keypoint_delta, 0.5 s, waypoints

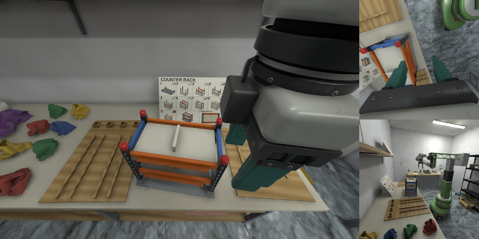R 88 162 93, 0 100 0, -15 0 -99, 60. Base. Head 0 43. Camera 590, 0 68 73, 100 0 0

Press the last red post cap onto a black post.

done
